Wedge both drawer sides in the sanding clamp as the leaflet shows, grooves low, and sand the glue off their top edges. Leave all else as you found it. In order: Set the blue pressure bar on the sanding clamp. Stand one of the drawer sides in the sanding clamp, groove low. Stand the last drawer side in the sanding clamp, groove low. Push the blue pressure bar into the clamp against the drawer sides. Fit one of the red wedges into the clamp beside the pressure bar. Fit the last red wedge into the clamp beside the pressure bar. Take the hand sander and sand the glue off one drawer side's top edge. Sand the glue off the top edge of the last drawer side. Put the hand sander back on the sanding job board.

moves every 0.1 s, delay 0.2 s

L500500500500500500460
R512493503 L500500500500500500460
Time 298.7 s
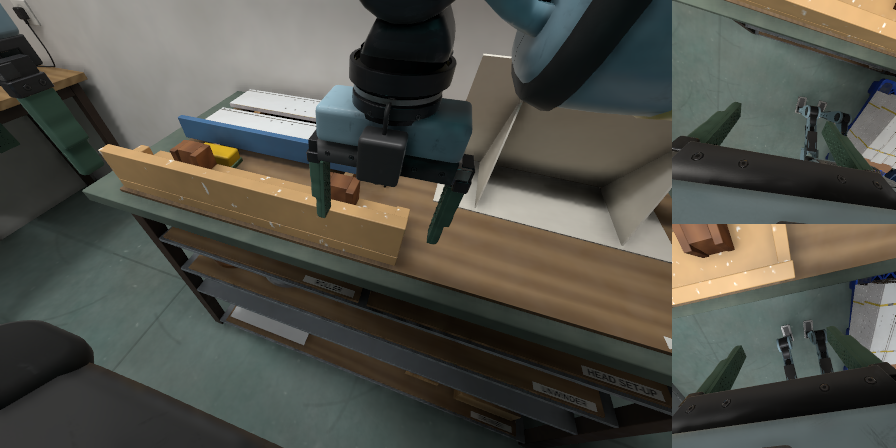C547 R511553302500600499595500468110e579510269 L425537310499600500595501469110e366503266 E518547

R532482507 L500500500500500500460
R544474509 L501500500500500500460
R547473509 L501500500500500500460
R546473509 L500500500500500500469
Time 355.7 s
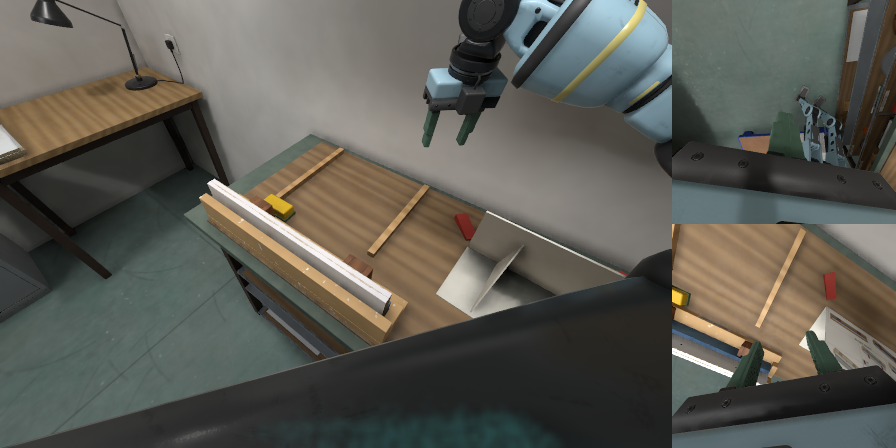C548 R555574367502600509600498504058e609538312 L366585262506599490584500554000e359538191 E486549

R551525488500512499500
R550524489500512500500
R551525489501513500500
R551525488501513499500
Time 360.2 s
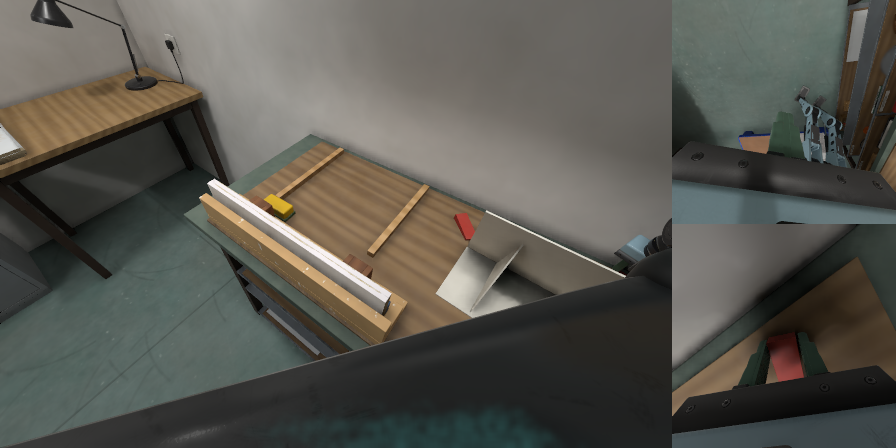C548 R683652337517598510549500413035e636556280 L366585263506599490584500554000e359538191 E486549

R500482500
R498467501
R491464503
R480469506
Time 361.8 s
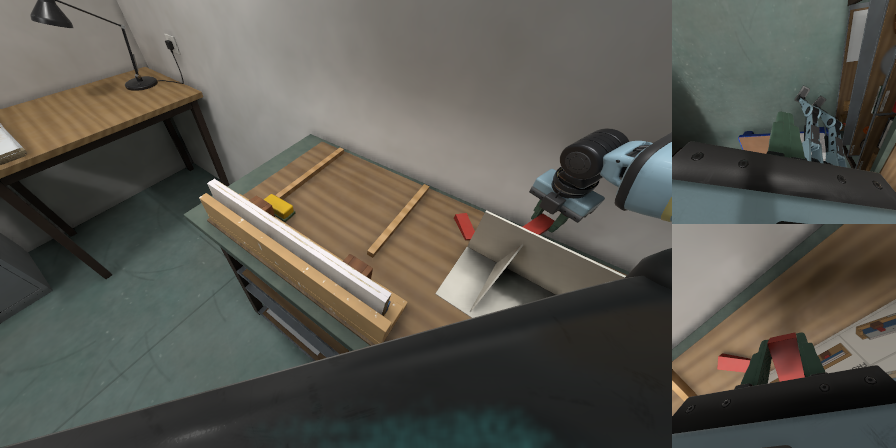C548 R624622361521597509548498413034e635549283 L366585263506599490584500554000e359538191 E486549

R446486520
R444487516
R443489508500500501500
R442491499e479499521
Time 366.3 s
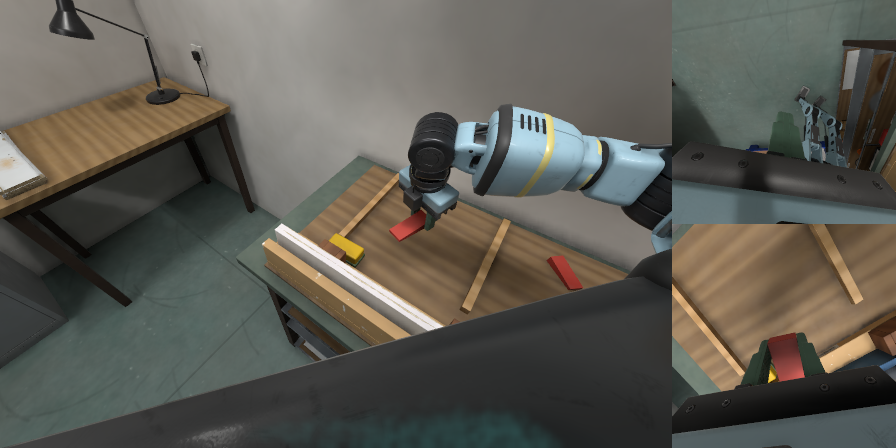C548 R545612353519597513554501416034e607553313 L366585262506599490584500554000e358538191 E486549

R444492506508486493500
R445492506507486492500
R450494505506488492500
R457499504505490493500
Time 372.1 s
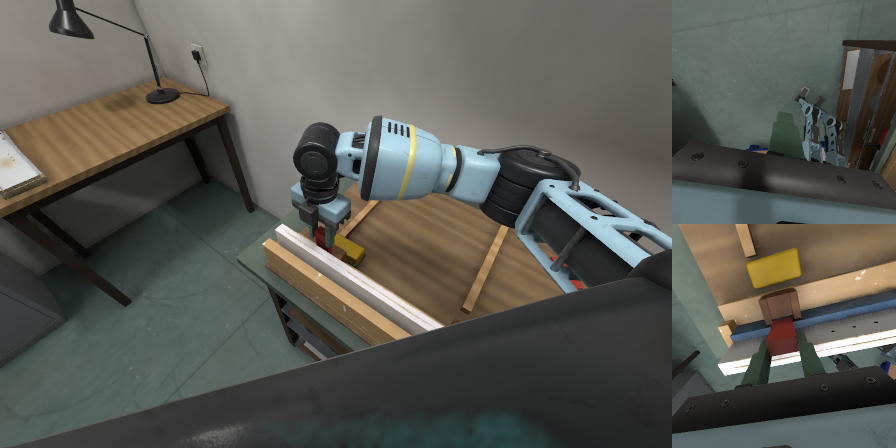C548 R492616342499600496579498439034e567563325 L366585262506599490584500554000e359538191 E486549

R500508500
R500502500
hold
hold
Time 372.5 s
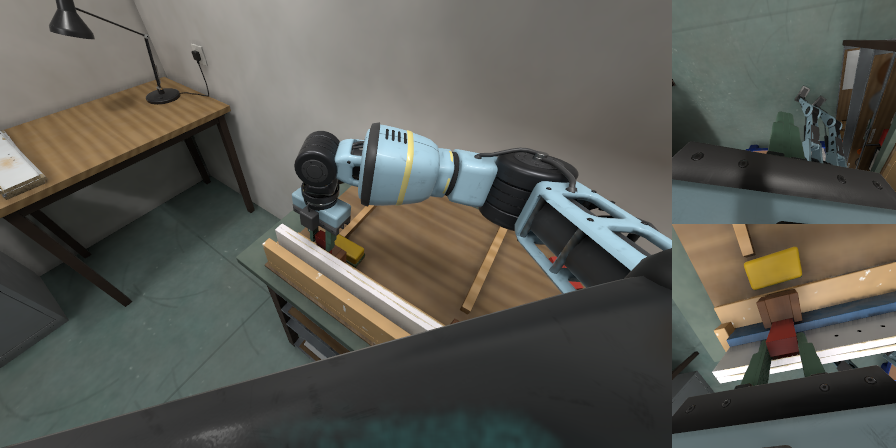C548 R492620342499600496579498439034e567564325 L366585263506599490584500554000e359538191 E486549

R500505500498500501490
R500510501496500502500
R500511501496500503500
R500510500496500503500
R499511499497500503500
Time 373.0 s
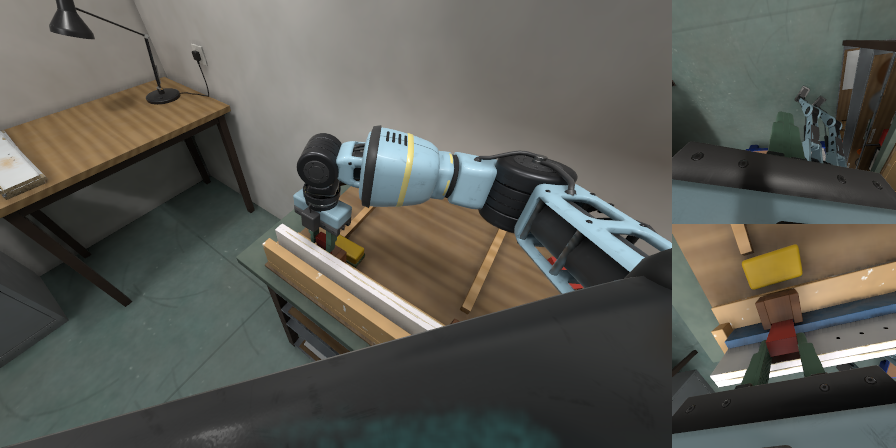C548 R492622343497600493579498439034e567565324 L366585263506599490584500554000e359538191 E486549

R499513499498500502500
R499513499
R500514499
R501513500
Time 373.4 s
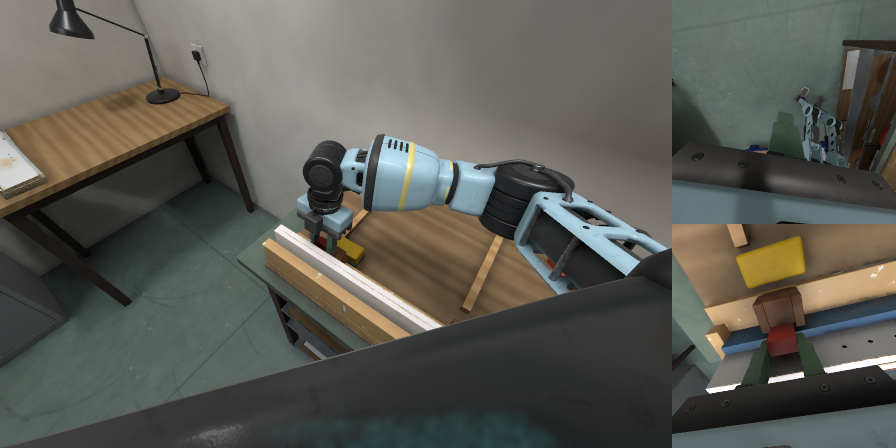C548 R492627343494599489580498439034e568568323 L366585263506599490584500554000e359538191 E486549

R501513500
R501513501
R502515501
R502515501
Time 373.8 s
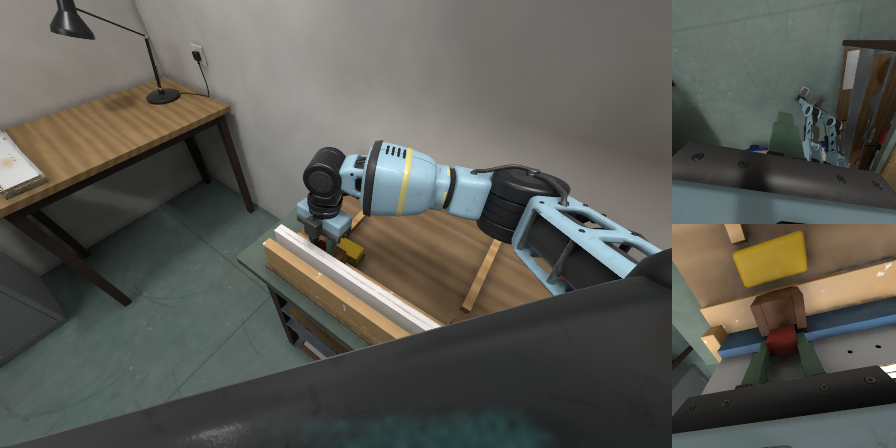C548 R492629343493599489580499439034e567570323 L366585263506599490584500554000e359538192 E486549

hold
hold
R501506500
R500500500500500500500
R500499500
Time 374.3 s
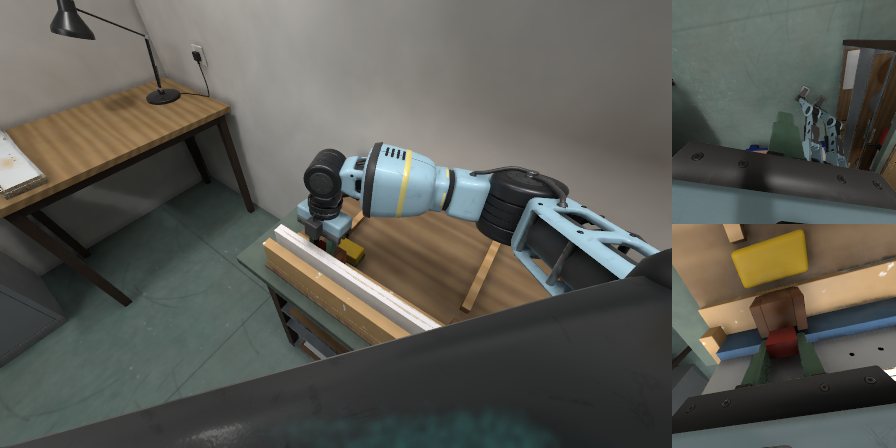C548 R492630343493599488580498439034e567570323 L366586263506599490584500554000e358538192 E486549

hold
hold
hold
R500499500500500500524
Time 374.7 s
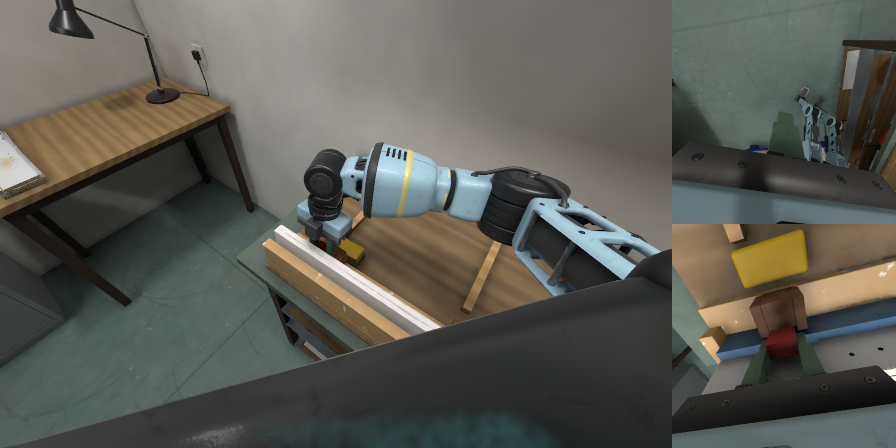C548 R492630342493599488580498439034e568570322 L366585262506599490584500554000e359538191 E486549

hold
hold
hold
R500498500
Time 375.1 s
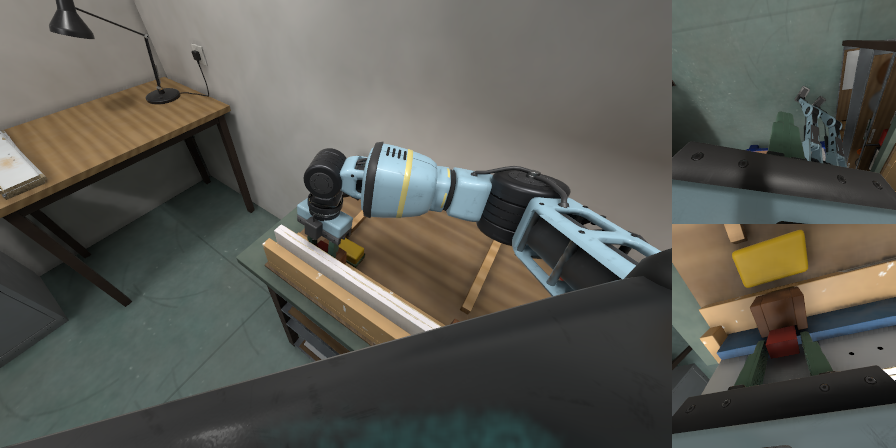C548 R492630342493599489580499439052e568570323 L366585263506599490584500554000e359538191 E486549

R500484500
R500468500e502483506
R501459500e503478506
R505459500
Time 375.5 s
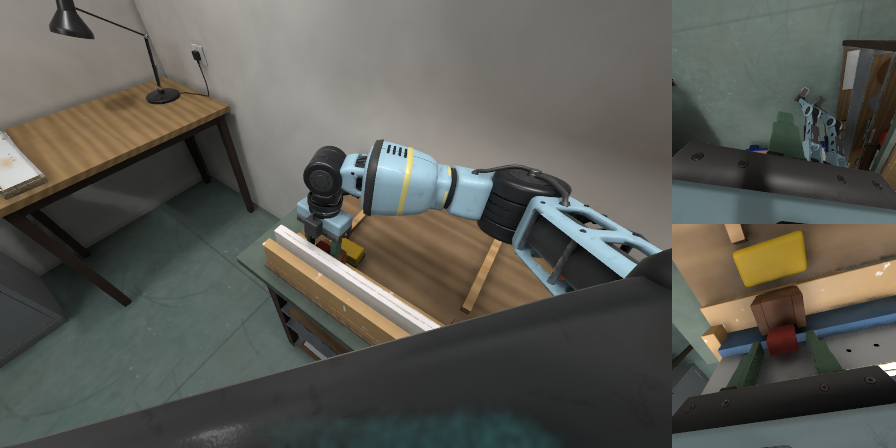C548 R492627342493599488580498439058e568569323 L366585262506599490584500554000e359538191 E486549

R521467501500498500500
R539480501500496499500
R551489502500495499500
R556494503501493499500
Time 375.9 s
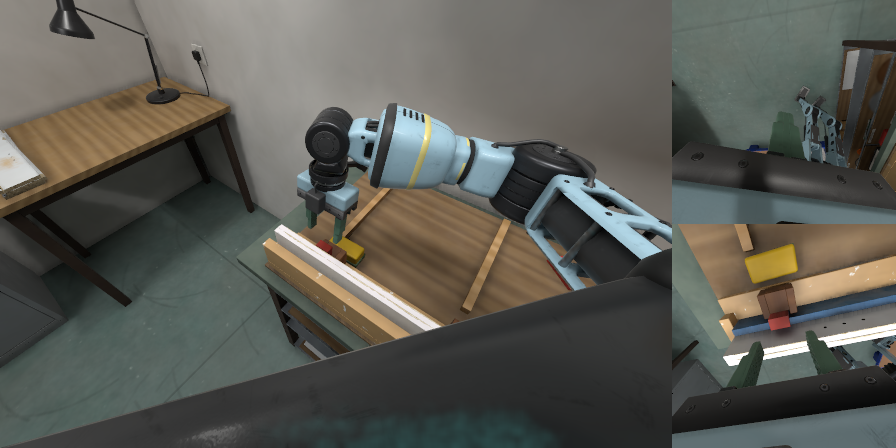C548 R496610343493599489580499440058e573561325 L366585263506599490584500554000e359538191 E486549

R558497504501493499500e548493485
R558498504501493499500e546491482
R558500504501492498500
R558502504501492498500
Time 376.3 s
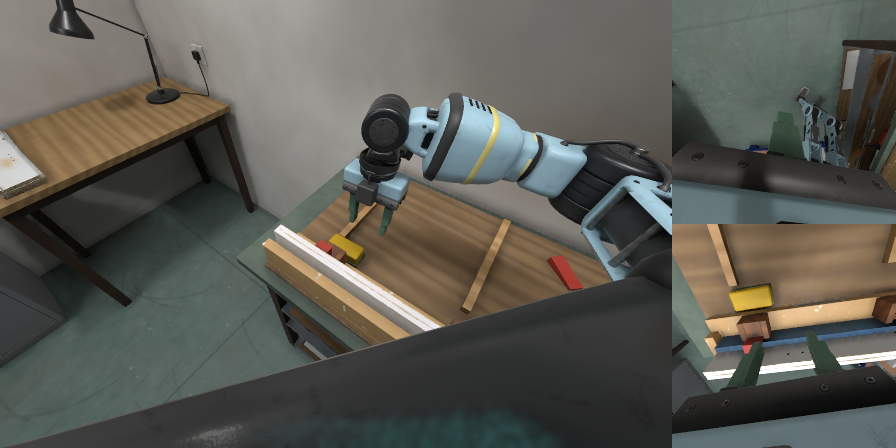C548 R520606344495599490585499448058e593558320 L366585262506599490584500554000e359538191 E486549

R558505504501492499500
R558505505501492499500
R557507505501492499500
R557509506501492499500
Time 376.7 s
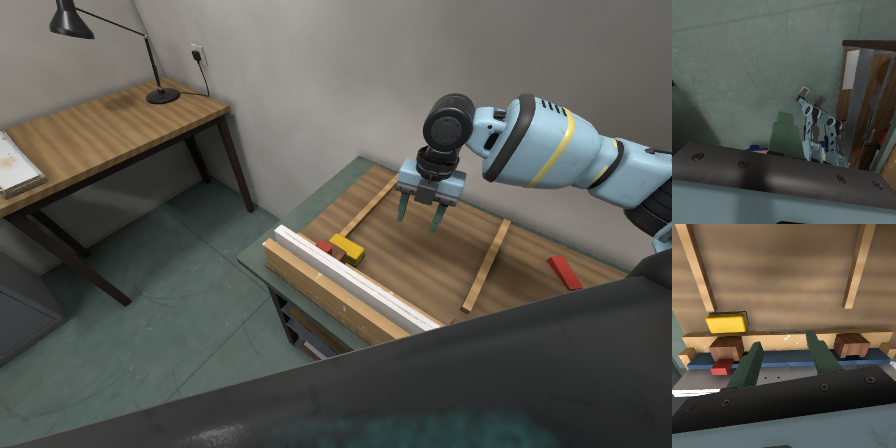C548 R546607345497600491591499459058e612556309 L366585263506599490584500554000e359538191 E486549

R557510506501491499500
R556511505501491499500
R556513504501492499500
R556515504502492500500
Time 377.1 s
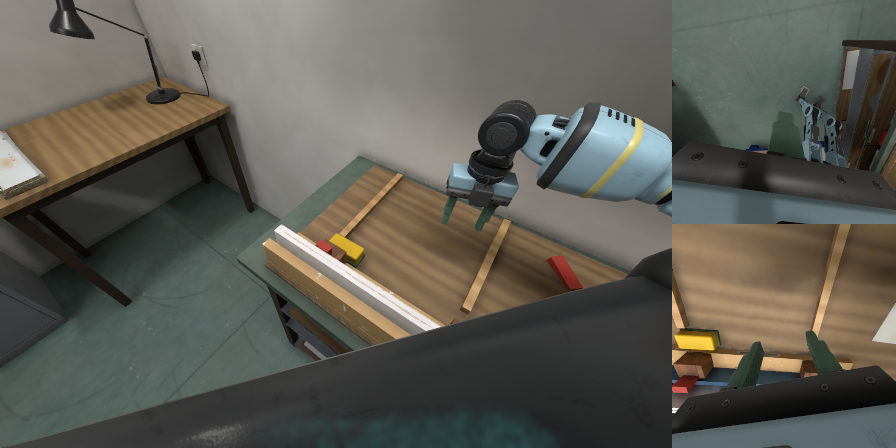C548 R571610348499600493596498471058e625554297 L366585263506599490584500554000e359538191 E486549

R556516504502491500500
R556517504501491500500
R554518504501492500500
R554519503502492499500
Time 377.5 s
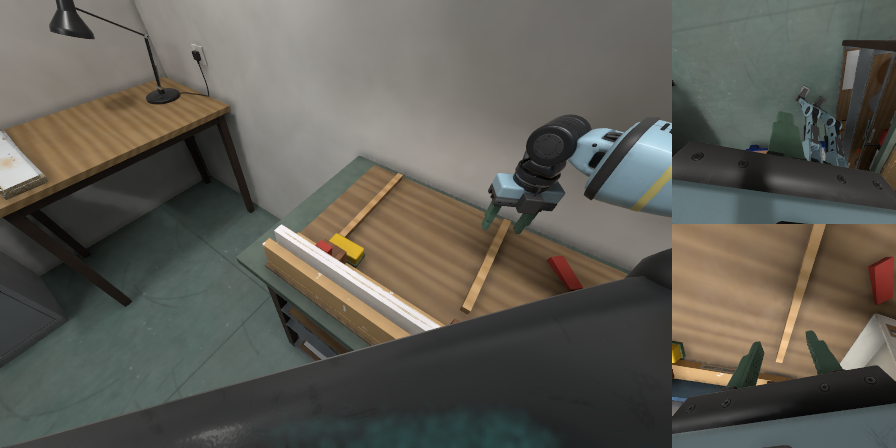C548 R596617350500600495599499484058e633551286 L366585263506599490584500554000e359538191 E486549

R554520502502491499500
R553521501502491500500
R551521501502492500500
R548520500502493500500
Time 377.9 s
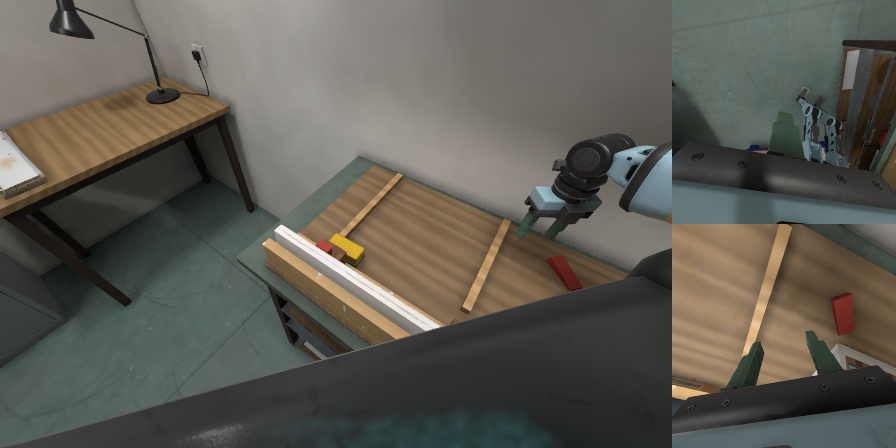C548 R620625351501600497600499497058e636551280 L366585263506599490584500554000e359538191 E486549

R545520499501494500500
R540518499501495500500e497504506
R523511500501497500500
R508502501
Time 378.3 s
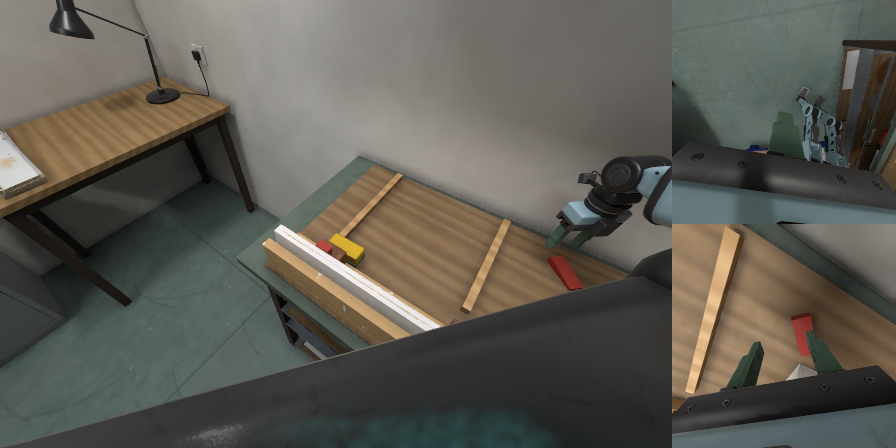C548 R642634351500600499600500508058e636552280 L366585263506599490584500554000e359538191 E486549

hold
hold
hold
hold
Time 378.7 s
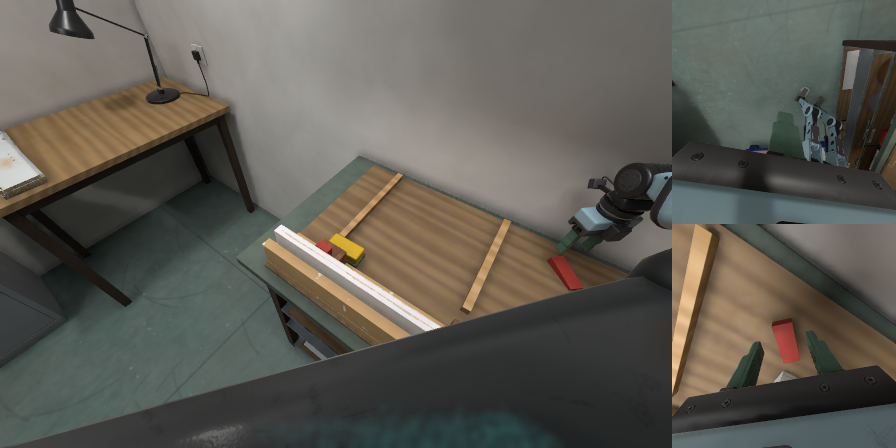C548 R648637351500600500599500511058e636553281 L366585262506599490584500554000e359538191 E486549

R499511500
R499522499
R499525499499500500500
R499521500
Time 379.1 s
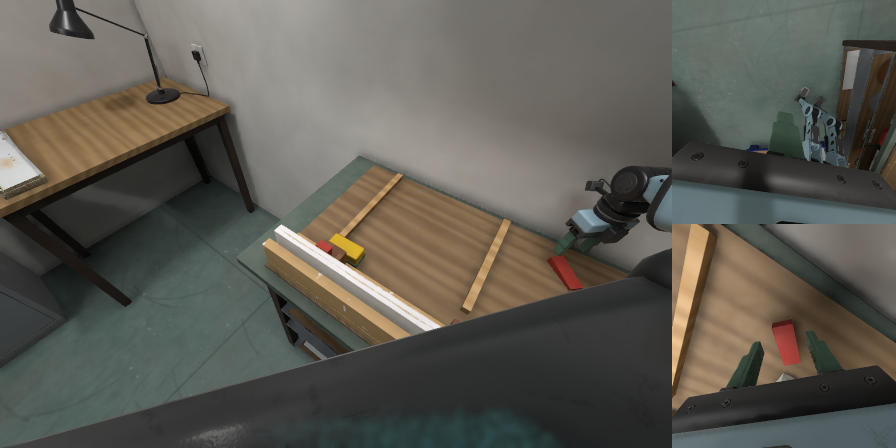C548 R648640351500600500599500510058e635553281 L366585262506599490584500554000e359538191 E486549

R499518500
R500515500
R500515500500500501500
R500513500
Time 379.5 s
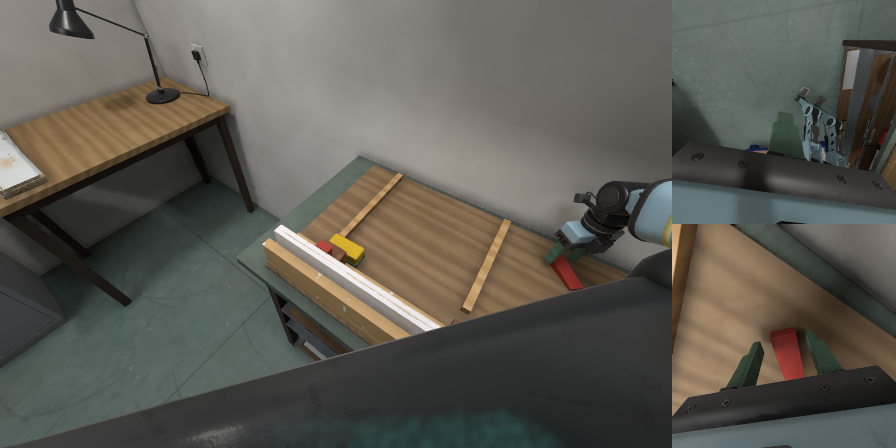C548 R648649350500600499599500510058e633558284 L366585262506599490584500554000e359538191 E486549

R500508500
hold
hold
hold
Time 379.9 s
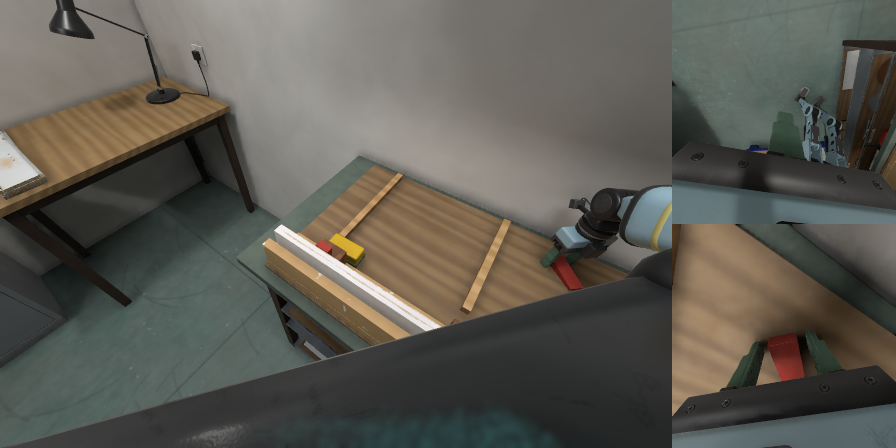C548 R648653351499600499599501510058e631561286 L366585262506599490584500554000e359538191 E486549

R500501500500500500474
hold
hold
hold
R499498500
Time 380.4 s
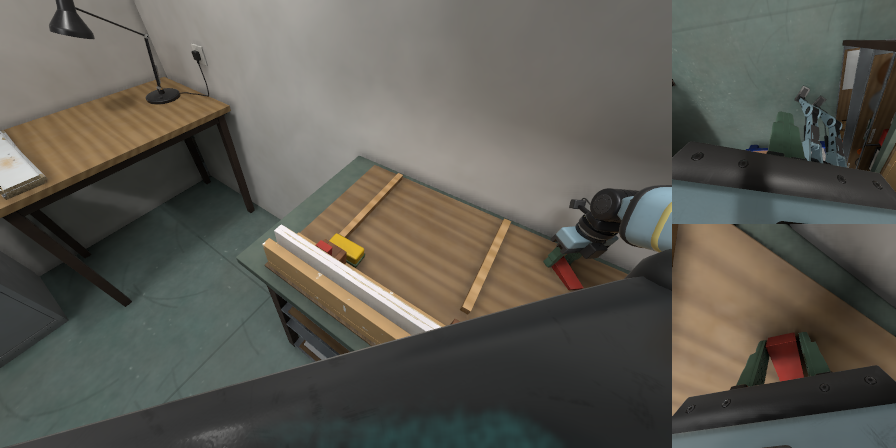C548 R648653351500600500599500510035e631561286 L366585262506599490584500554000e359538191 E486549

R499484500
R499467501
R493460502
R484463504
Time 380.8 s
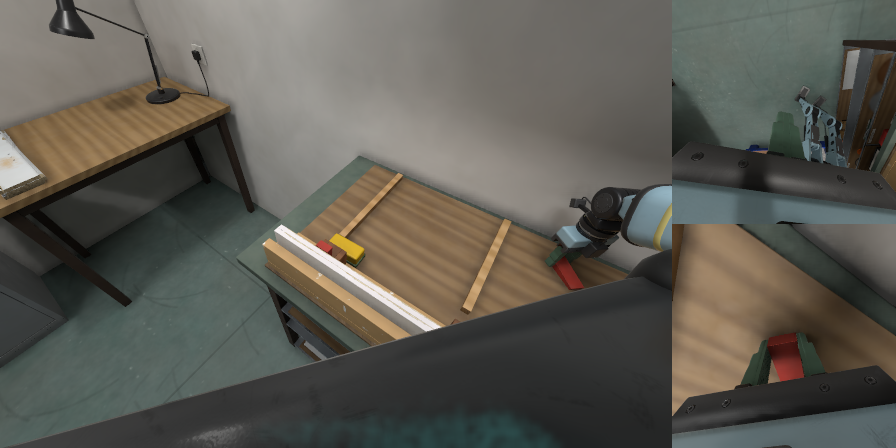C548 R648650350500600499599500510034e632559285 L366585262506599490584500554000e359538191 E486549

R468468509
R454471512
R448472514
R448472514
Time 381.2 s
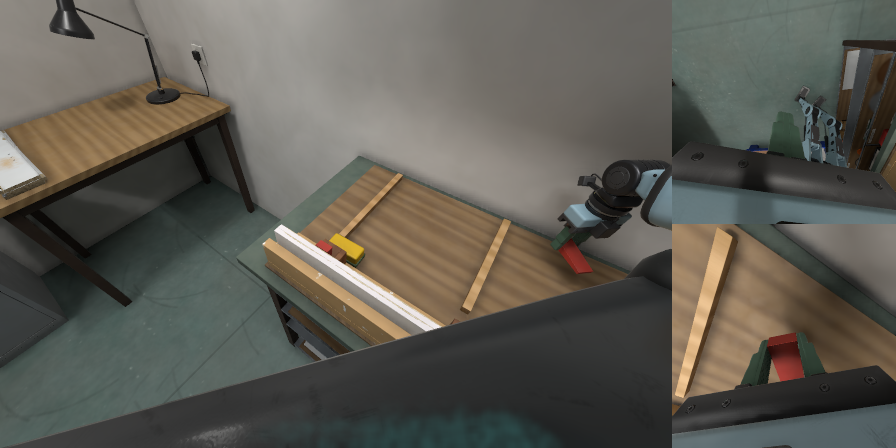C548 R640634353500600500599501510034e635553281 L366585262506599490584500554000e359538191 E486549

R448472514e492497515
R450473513e490497518
R453475512e488499519
R459479510
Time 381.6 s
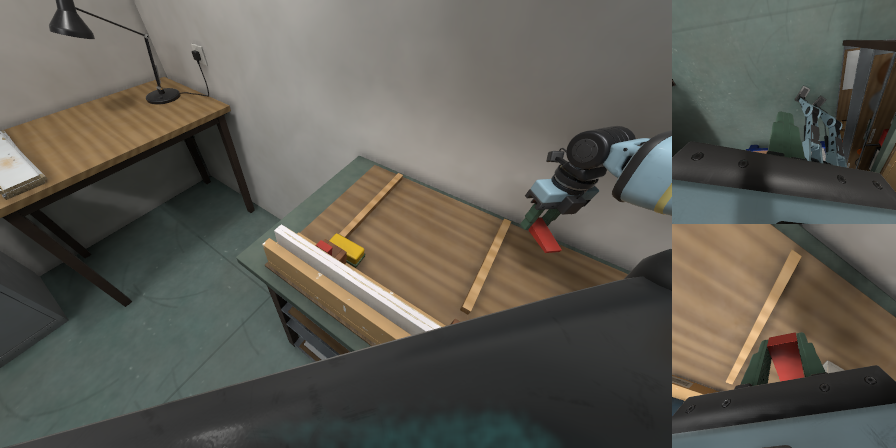C548 R617622359500600500599500510034e633551286 L366585262506599490584500554000e359538191 E486549

R476488506
R492497502
hold
R501500500
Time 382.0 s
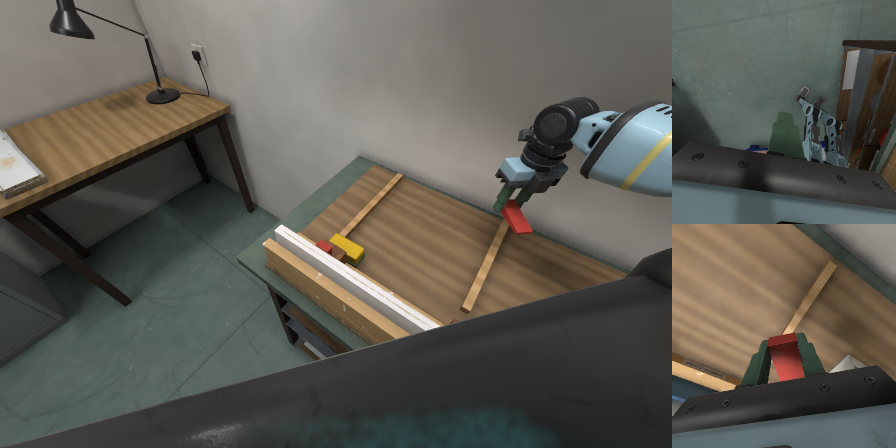C548 R600613363500600499599500510034e629551293 L366585263506599490584500554000e359538191 E486549

hold
hold
B500501498
B500505494
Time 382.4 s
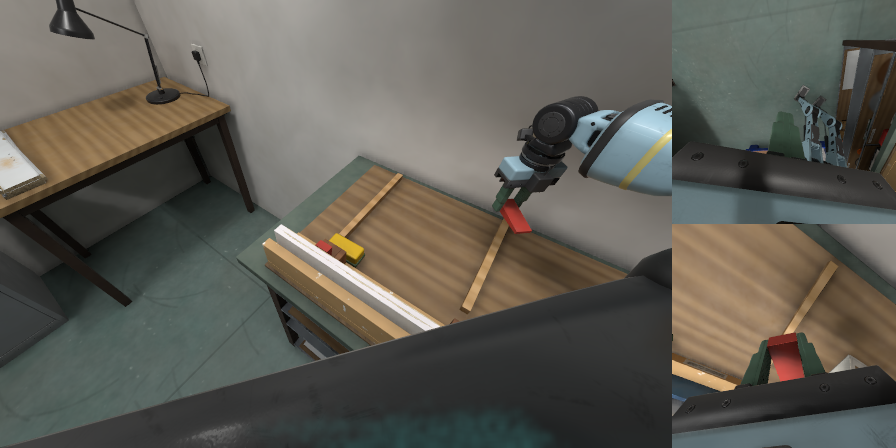C548 R600613363499600499599501510034e628551293 L366585263506599490584500554000e359538191 E486549

B501510488
B501516481
B502521475
B502525469
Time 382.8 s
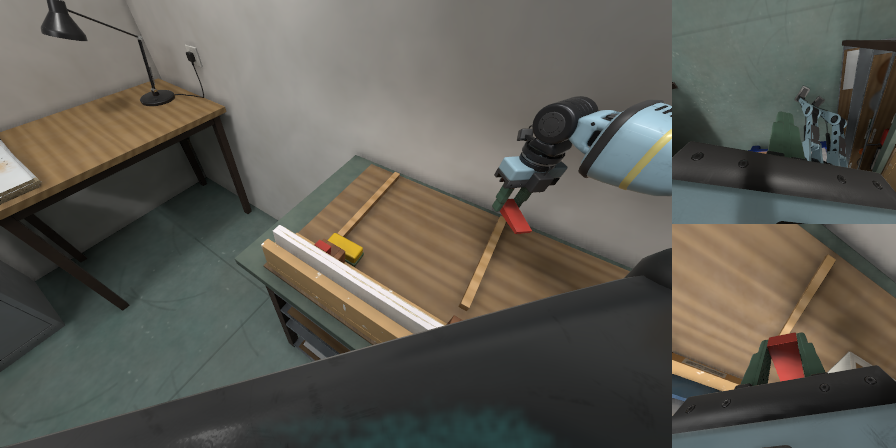C548 R600613363499600499599501510034e628551294 L366585263506599490584500554000e359538190 E486549

B503528465
B503531461
B503534459
B504535457
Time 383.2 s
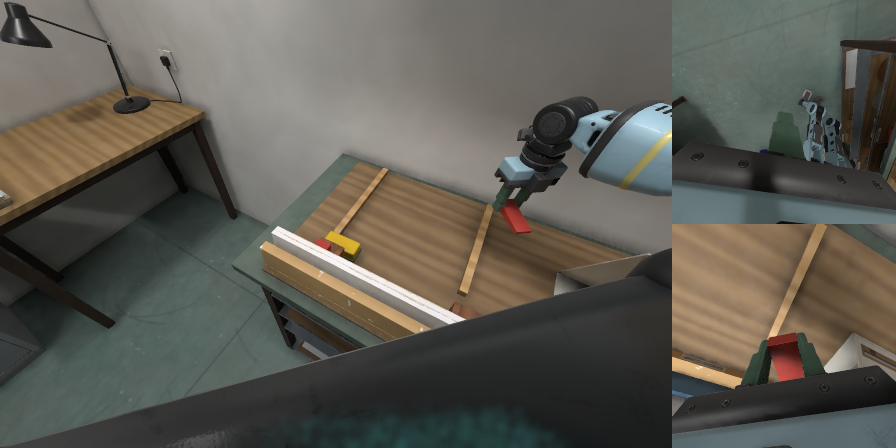C548 R600613363499600499599501510034e629551295 L366585263506599490584500554000e361538190 E486549

B504535456
B504535456
B503534458
B503532460
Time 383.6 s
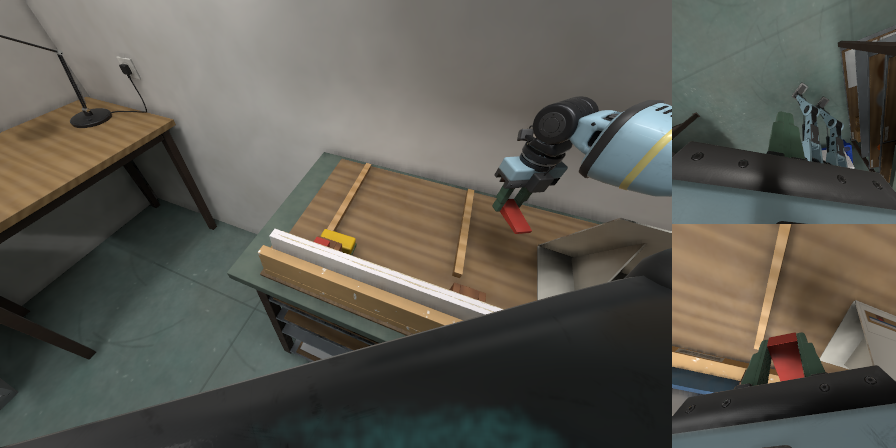C548 R600613363499600499599501510034e630551295 L366585263506599490584500554000e361538190 E486549

B503530464
B503526468
B502522472
B501517478
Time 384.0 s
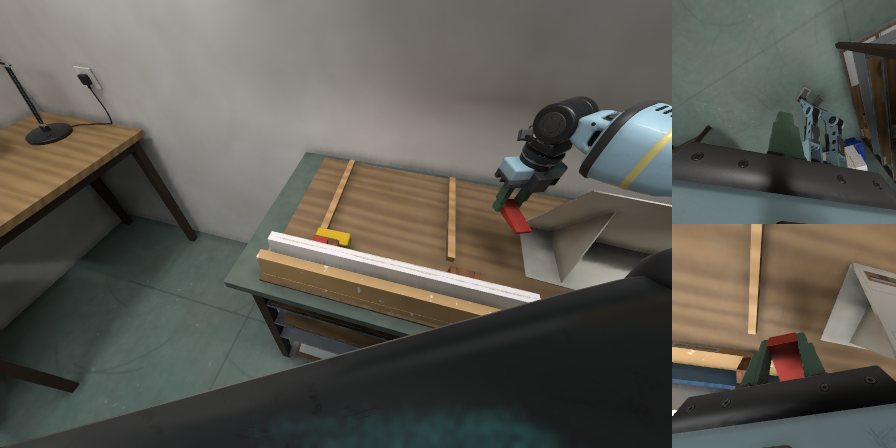C548 R600613363499600499599501510034e629551295 L366585263506599490584500554000e361538190 E486549

B501513484
B501508491
hold
hold
